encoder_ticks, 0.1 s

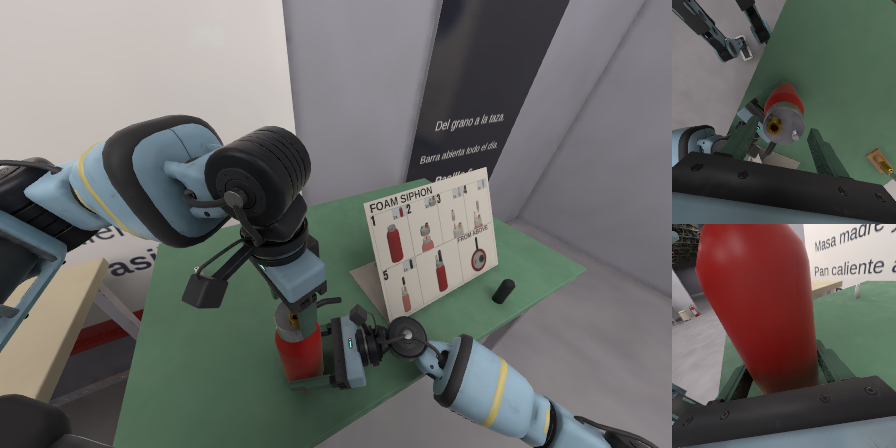R joints 70 21 -72 96 -62 42 -75, 368 129 55, -29 94 -19, 95 30 1, 76. L joints 123 35 -76 125 -76 101 -124, 370 120 227, 0 0 -100, 59 81 0, 69. Torso joints 402. Base. Head 12 37. Camera 201 18 521, 78 17 -60, 21 -98 0
2845,2281,1227,3139,1340,2522,1197,76,3447,2452,1179,3475,1181,3194,634,69,402,0,0,2048,2185,2470

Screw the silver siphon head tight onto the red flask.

2845,2281,1226,3139,1339,2522,1198,64,3473,2456,1151,3472,1194,3172,958,69,402,0,0,2048,2184,2470
